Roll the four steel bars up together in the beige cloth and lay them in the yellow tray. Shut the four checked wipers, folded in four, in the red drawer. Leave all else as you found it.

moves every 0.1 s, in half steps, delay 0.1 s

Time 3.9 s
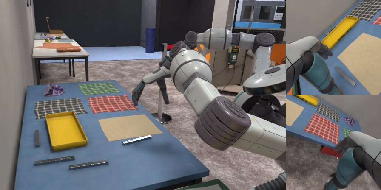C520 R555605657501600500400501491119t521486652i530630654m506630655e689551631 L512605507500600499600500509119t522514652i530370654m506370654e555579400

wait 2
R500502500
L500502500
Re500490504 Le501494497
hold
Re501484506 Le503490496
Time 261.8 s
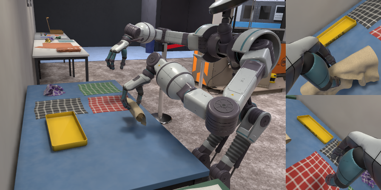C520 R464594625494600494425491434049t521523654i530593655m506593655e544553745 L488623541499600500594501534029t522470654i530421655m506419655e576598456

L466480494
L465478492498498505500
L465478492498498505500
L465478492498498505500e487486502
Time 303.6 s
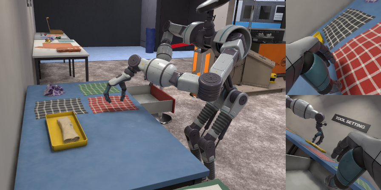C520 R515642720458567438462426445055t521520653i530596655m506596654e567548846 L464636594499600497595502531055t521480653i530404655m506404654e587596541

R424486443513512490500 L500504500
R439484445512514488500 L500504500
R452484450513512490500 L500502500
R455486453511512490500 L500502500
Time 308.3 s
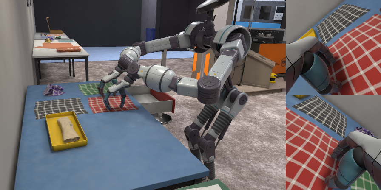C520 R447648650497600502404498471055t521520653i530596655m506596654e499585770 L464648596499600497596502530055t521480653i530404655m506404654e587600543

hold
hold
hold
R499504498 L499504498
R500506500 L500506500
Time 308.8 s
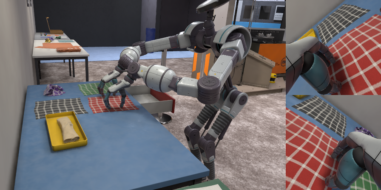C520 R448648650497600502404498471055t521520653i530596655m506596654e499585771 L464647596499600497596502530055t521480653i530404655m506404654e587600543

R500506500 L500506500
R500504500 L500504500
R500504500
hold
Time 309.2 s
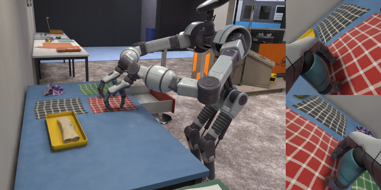C520 R448649650497600502404498471055t521520653i530596655m506596654e499586770 L464649596499600497596502530055t521480653i530404655m506404654e587601543

hold
hold
L500502500
R500502500
L500502500
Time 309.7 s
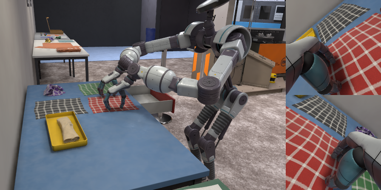C520 R447650650497600502404498471055t521520653i530596655m506596654e499586770 L464649596499600497596502530055t521480653i530404655m506404654e587601543

hold
hold
R500502500 L500502500
R500504500 L500504500
hold
Lt500501500
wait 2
R500504500 L498504501
R500506500t501499500 L498506501
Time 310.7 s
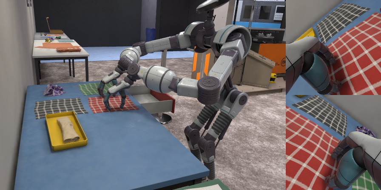C520 R448650650497600502404498471055t521520653i530596655m506596654e499586770 L464649596499600497596502530056t521480653i530404655m506404654e587601543

L500506500
Lt501501501
hold
L500506500
hold
R500508500 Lt501502500
hold
Rt501498500
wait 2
Rt501503500i500497500m500497500 Lt501497500i500503500m500503500
Rt500504500i500495500m500495500 Lt501495500i500505500m500505500
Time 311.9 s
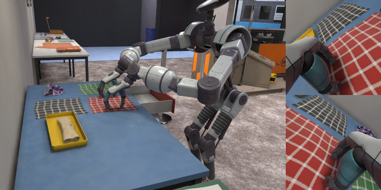C520 R448650650498600502404498471055t521520653i530595655m506596654e499586770 L464649596499600497596502530055t521480653i530404655m506404654e587601543

Rt500505500i500495500 Li500505500
Ri500495500m500495500 Lt501495500i500505500m500505500
Ri500495500m500495500 Lt500495500i500505500m500505500
Rt501504500i500495500m500495500 Li500505500m500505500
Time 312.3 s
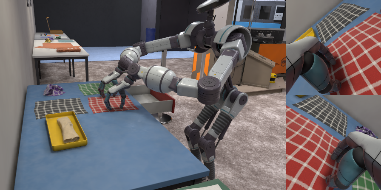C520 R448650650498600502404498471046t521522653i530589655m506589654e499586770 L464649597499600497596502529046t521477654i530411655m506411654e587601543

Rt501505500i500495500m500495500 Lt500495500i500505500m500505500
Ri500495500m500495500 Lt501494500i500505500m500505500
Rt501505500i500495500m500495500 Lt501494499i500505500m500505500
Rt501505500i500495500m500495500 Lt501493499i500505500m500505500
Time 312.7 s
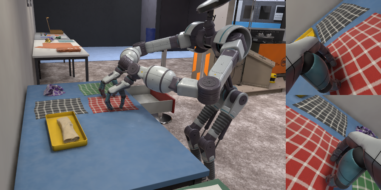C520 R448650650498600502404498471038t521524653i530582655m506583654e499586770 L464649597499600497596502530036t521474654i530418655m506417654e587601543

Rt501506500i500495500m500495500 Lt500494500i500505500m500505500
Rt500506500i500495500m500495500 Lt500495500i500505500m500505500
Rt500507500i500495500m500495500 Lt500495500i500505500m500505500
Rt500507500i500495500m500495500 Lt500494500i500505500m500505500
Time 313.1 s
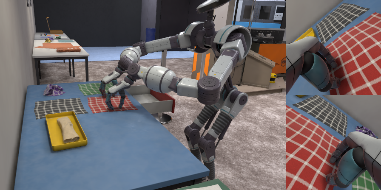C520 R448650650498600502404498471028t521527653i530576655m506576654e499586770 L464649597499600497596502530025t521469653i530424655m506423654e587601543

Rt500507500i500495500m500495500 Lt500494500i500505500m500505500
Rt501508500i500495500m500495500 Lt500493500i500505500m500505500
Rt501508500i500495500m500495500 Lt500493500i500505500m500505500
Rt501508499i500494500m500495500 Lt500493500i500505500m500505500
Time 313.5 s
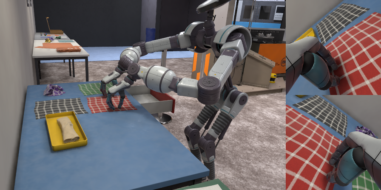C520 R448650650498600502404498471018t521532654i530571655m506571654e499586770 L464649597499600497596502530015t521465654i530429655m506429654e587601543

Rt500509499i500494500m500495500 Lt500492499i500506500m500505500
Rt500508500i500494500m500495500 Lt500492499i500506500m500505500
Rt500506500i500494499m500495500 Lt500492499i500506499m500505500
Rt500507500m500495500 Li500505499m500505500
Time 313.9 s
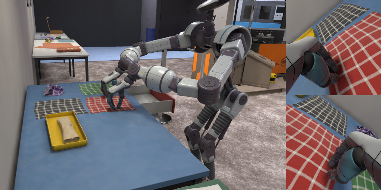C520 R448650650498600502404498471004t521539654i530564655m506565655e499586770 L464649597499600497596502530001t521457653i530436655m506435655e587601543

Rt501509499 Lt500494500
Rt501508499 Lt500494500
Rt501508499 Lt501494500
Rt500507500 Lt501492499
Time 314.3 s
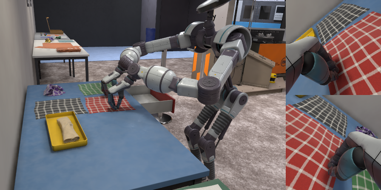C520 R448650650497600502404498471000t521546654i530562654m506561655e499586770 L464649597499600497596502530000t521453654i530438655m506439655e587601543

Rt500507500 Lt501493499i500502499
Rt500509499 Lt502484495i499510497m500504498
Rt501511497i500495499m500498499 Lt503474490i499518493m501508496
Rt503522492i499487495m500494497 Lt504466484i498523489m501511494
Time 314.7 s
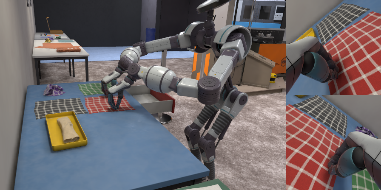C520 R448650650497600502404498471000t521548655i530563655m506561655e499586770 L464649597499600497596502530000t521450654i530437655m506440654e587601543

Rt504532486i499478491m501490495
Rt505535484i498477489m501490494 Li496521490
Ri499478490 Lt505470486i496521490
hold
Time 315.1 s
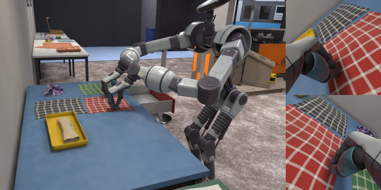C520 R448650650497600502404498471000t520551654i530561654m506558654e499586770 L464649597499600497596502530000t520447653i530438655m505442654e587601543

Rt505533485i498479490
hold
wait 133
R498502501e498492501 L499500498
R498496501 L499494498
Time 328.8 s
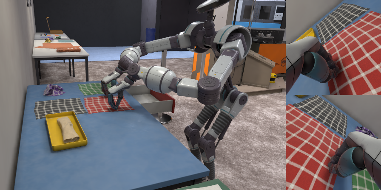C520 R448650650497600502404498471000t520551654i529562655m506558653e499585770 L464649596499600497596502530000t520447653i531438655m505442654e587601543

R498490501 L498490501
R500486500 L501488502t505470486
R500484500 L500486500
R500488500 L499488498
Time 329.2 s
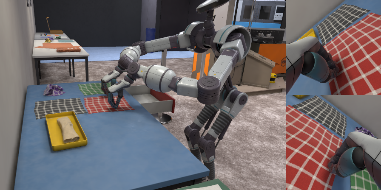C520 R448647650497600502404498471000t520551654i529562655m506558653e499584771 L464647597499600497596502530000t520447653i531438655m505442654e587600543

R500494500 L500494500t501501500i499498500m500494501
Rt501500499i501503500m500506501
R500500500t501499499i501504500m499507501 L500500500i499498500
Ri501503500 Lt502489496i499507497m500501499
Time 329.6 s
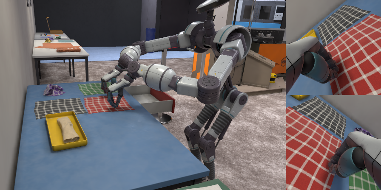C520 R447646650497600502404498471000t520551653i530565655m506563654e499584771 L464646597499600497596502530000t520449653i530435655m505436654e587600543

Rt501506498i500497499m500501500 Lt503487496i499509496m501503498
Rt501504499i500498499 Lt502492498i500505498m501502499
Rt501508497i500495498m500498499 Lt502496499i500502499m500501500
R497502499t501494501i500508502m500511502 L497502499t501510501i501489502m499489502
Rt500468503i501530503m499531503 L496502497t501529503i501468504m499466504
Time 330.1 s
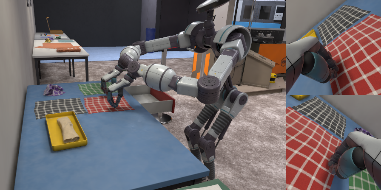C520 R447646650497600502404498471000t520552652i531565654m505564654e499584771 L464646596499600497596502530000t520448653i530435655m506436654e587600543

R495502498t499448502i500548501m500543502 L496500497t500547502i502456502m500453501
Rt501457500i499537499m501540498 L495500498t501542500i500460498m501465499
R496500500t501475497i499524497 Lt500528497i499479496
R496500500t501491498 L497502499502500499500i498491497m500491498
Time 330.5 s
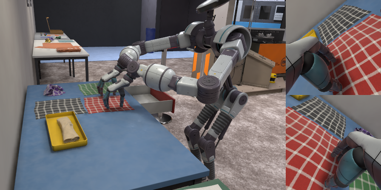C520 R447647650497600502404498471086t520504655i530610656m506611656e498584770 L462646596499600497596502530084t521494655i531388656m506390656e586600543

R495500498499500498500t500497499i500504499 L496502497t500504499i499497499
R496502497 L494502496m500496499
R496502497t501500500 Lt501499500
R496502500 L495500498
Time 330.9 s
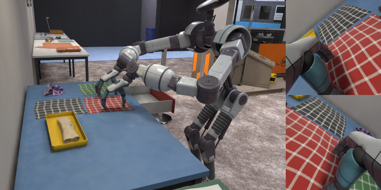C520 R446647650498600502404499471097t521499653i530616655m506617654e498584769 L462646596499600497596502530097t521501653i530383655m506384654e586600544

R496500500 L495500498i500501500
R496500500 L495500498
R495500498
L496502497
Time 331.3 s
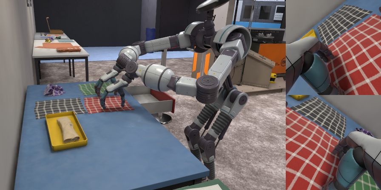C520 R445647649498600502404499471097t522499653i530616655m506617654e498584769 L461646595499600497596502530096t521500653i530384655m506384654e585600544

R496502497 L495502498
R495502498 L495500498
L495500498
R497500499499500498500 L496502497501500497500
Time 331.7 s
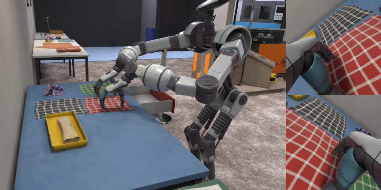C520 R444647649498600502404499471097t522499653i530616655m506617654e498584768 L460646595499600497596502530096t521500653i530384655m506384654e585600544

R496500497 L497502499
R495500498 L495500498500500500500
R495502498 L495500498
L495500498
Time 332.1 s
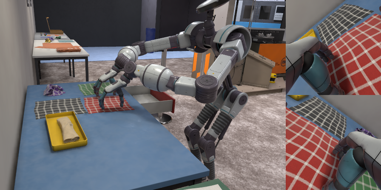C520 R443647649499600502404499471097t522499653i530616655m506617654e498584768 L459646594500600498596501530096t521500653i530384655m506384654e584600545

R497502499
R495500498 L496502500
R495500498 L495502498
R495500498
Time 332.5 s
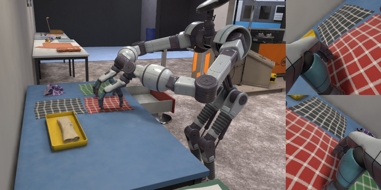C520 R442647648499600502404499471097t522499653i530616655m506617654e498584767 L458647594500600498596501529096t521500653i530384655m506384654e583600545

L496500497
R497500499 L495500498502500499500
R496500497501500497500 L495500498
R495502498 L496502497
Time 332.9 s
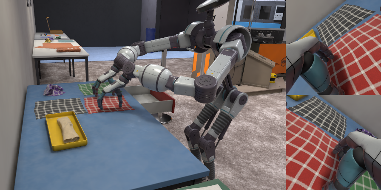C520 R441647648499600502404500471097t522499653i530616655m506617654e497584767 L457647593500600499596500530096t521500653i530384655m506384654e583600546

R497502499500500500500
L499500498
hold
hold
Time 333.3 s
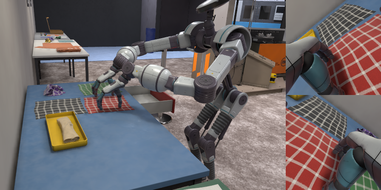C520 R441648648500600502404500471097t522499653i530616655m506617654e497584766 L456647593500600499596500530096t521500653i530384655m506384654e583600546

hold
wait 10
R500502500 L500504500
R500506500 L500506500e499496498
R500508500 L500508500
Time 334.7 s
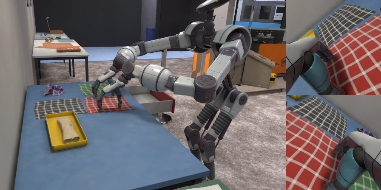C520 R441648648499600502404500471097t522499653i530616655m506617654e498585766 L456648593500600498596500530096t521500653i530384655m506384654e583599545

R498508501e497496499 L500506500
R500508500 L501508502
R500508500 L500508500
R500506500 L500508500
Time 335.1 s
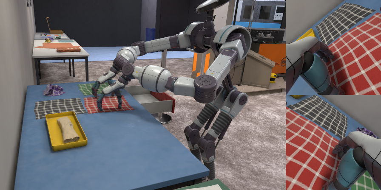C520 R441650648500600502404500471097t522499653i530616655m506617654e497585766 L456649593500600498596500530096t521500653i530384655m506384654e583600545

R500508500 L500508500
hold
hold
Rm500499501
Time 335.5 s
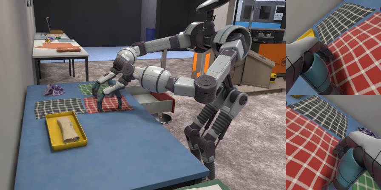C520 R441650648499600502404499471096t522500653i530616655m506617655e497585766 L456649593500600498596501530096t521500653i530384655m506384654e583600546

Rt500501500
hold
Lt500501500
hold
Lm500500501
Rt499501501
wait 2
Rt500499500i500501500
Rt500504500i499497500m500498500
Rt500511501i499493501m500496500 Lt500499500
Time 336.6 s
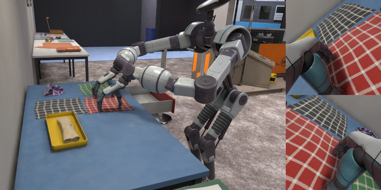C520 R441650648499600502404500471096t521500654i530616655m506617655e497585766 L456649593500600498596501530096t521501653i530384655m506384655e583600546

Rt501517501i499489501m500494500
Rt501514501
Rt501507500i500498500
Rt500501499m500498500
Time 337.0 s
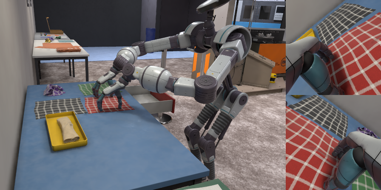C520 R441650648500600502404501471077t521511655i529606656m506611655e497585766 L456649593500600498596501530096t521500653i530384655m506384655e583600546

Rt500498499i501502499
Rm500498500
Rt500505500i500497499m500495500 Lt500497500i500502500m500502500
Rt501517499i500489499m500491499 Lt500493500i500506500m500505500
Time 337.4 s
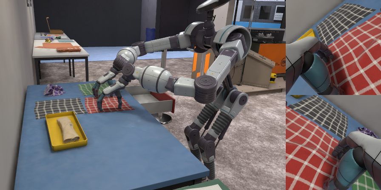C520 R441650648499600502404500471077t521510654i530607655m506609654e497585766 L456649593500600498596501530095t521499653i530384655m506384655e583600545

Rt502529497i500481499m500488499 Lt500490500i500509500m500509500
Rt502532495i500480498m500487499 Lt500489500i500510500m500511500
Rt502527494i500481497m500485498 Lt500488500i500510500m500512500
Rt500512497m500487499 Lt500498500i500501500m500501500
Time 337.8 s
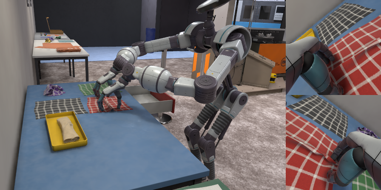C520 R441651648500600502404500471025t523543649i530584653m506593653e497585766 L456649593500600498596501529072t521489653i530396655m506395655e583600546

Rt499499501i500495500m500491500 Lt501486500i500509500m500504500
Rt499492503i500501501m500496501 Lt502474497i500517498m500508499
Rt499491503i500502502m500498501 Lt502467495i500521497m500511498
Rt499493502i500503501 Lt502473494i500518497m500513498
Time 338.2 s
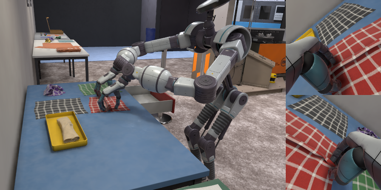C520 R441651648499600502404500471020t522541651i530580653m506584653e497585766 L456649593500600498596500529036t523465651i530413653m506403653e583600546

Ri500502501m500499501 Lt499513502i500494501m500503501
Rt500496502m500499501 Lt498525504i500483502m500496502
Rt500495502i500502501 Lt498525504i500480502m500491502
Lt499515501i500490501m500491501
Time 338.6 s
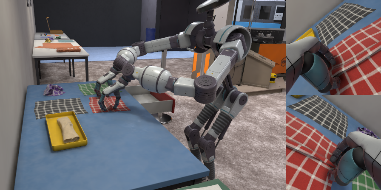C520 R441650648499600502404500471024t522537652i530582654m506583654e497585766 L456649593500600498596500530052t521476653i530403654m506404654e583600546

Rt500497501 Lt500510501i500498501m500494501
R497502499m500499500 L497502499t500507500i500502500m500496501
hold
R500502500i500499500 Li500502500m500499501
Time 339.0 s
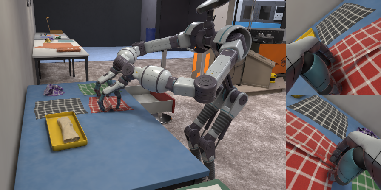C520 R440650648500600502404500471026t521536653i530582654m506582654e497585766 L456649593500600498596500530065t521486653i530401655m506399655e583600546

Lt500498500
Lt500496500m500500501
hold
Lm500501500
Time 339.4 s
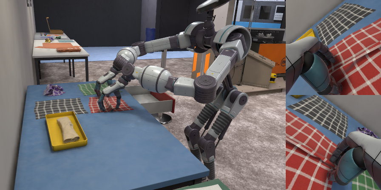C520 R441650648500600502404500471025t521536653i530581654m506582654e497585766 L456649593500600498596501530061t521483653i530402655m506400655e583600546

Lm500501499
R498504501 Lm500501499
R498506501 L503506501m500501499
L501508502
R501508502 L501510502m500501500
L501510502499500498500
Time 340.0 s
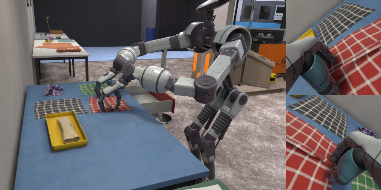C520 R441650648500600502404500471025t522536653i530581654m506582654e497585766 L456649593500600498596501530060t521482653i530402655m506401654e583600546

Rt500498500 Lt501501501i500499500
R498510501
hold
Lt501501500
Rt500505499i500496499m500497499 Lt501497500i500504500m500504500
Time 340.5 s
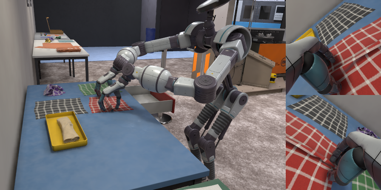C520 R441650648500600502404500471025t522536652i530581654m506582654e497585766 L457649593501600498596500530059t521481653i530401655m506402654e582600546

Rt501516496i500489497m500494498 Lt501496500i500505500m500505500
Rt502526492i500483495m500491497 Lt501495500i500505500m500505500
Rt503524491i500485495m500492497 Li500505500m500505500
Rt502516494i500489497m500493499 Lt501495500i500505500m500505500
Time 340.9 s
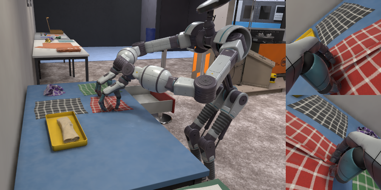C520 R441651648500600502404500471002t523551649i530571652m506575652e498585766 L457649594501600498596500529052t521479653i530406655m506407654e583600546

Rm500494499 Li500506500m500505500
Rt502516494i499488496m500494499 Lt501496500i500506500m500505500
Rt502519493i499486495m500493498 Lt500495500i500506500m500505500
Rm500493498 Lt500495500i500506500m500505500
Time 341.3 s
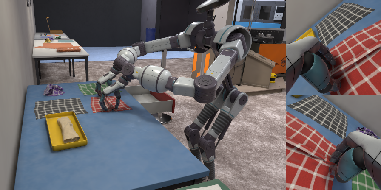C520 R441651648499600502404500471001t523550650i530571652m506572652e498585767 L457649594501600498596500530042t521476653i529412655m506414654e582600546

Ri499485495m500492498 Lt500495500i500506500m500505500
Rt502520492i499484494 L499512498t501494500i500506500m500505500
Rm501492497 Lt501494500i500506500m500505500
Rt502522491i500483494 Lt500493500i500506500m500505500
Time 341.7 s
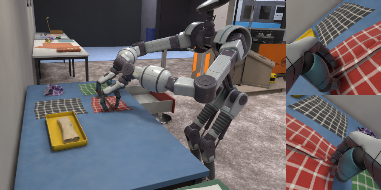C520 R441650648499600502404500471000t522550650i529571653m506570653e498585767 L457649594501600498596500530031t521472654i529420655m506421654e582600546

Lt500493499i500506499m500505500
Lt500492499i500506500m500505500
Rt503523491i500483493m500492497 Lt501493499i500505500m500505500
Lt501494500i500505500m500505500
